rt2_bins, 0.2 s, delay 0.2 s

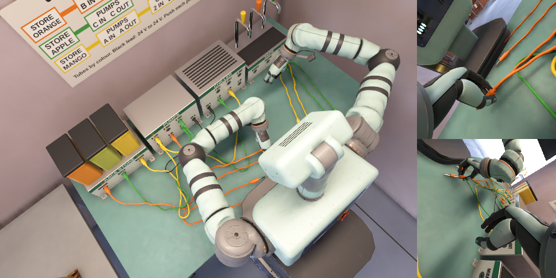R 451 -301 147, 11 2 -99, 1 100 2, 20, tips 12 23 104, 18 55 105, 4 55 105. L 283 -93 50, -2 -5 -100, 96 -27 -1, 10, tips 13 -28 104, 17 -51 105, 3 -51 105. Base. Camera 51 242 1104, 36 -17 -92, -64 -76 -10

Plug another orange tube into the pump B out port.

0 128 128 128 128 128 128 192 128 128 128 128 128 128 128 128 128 140 148 137 126 129 156 255 128 125 126 128 129 127 128 128 128 128 128 128
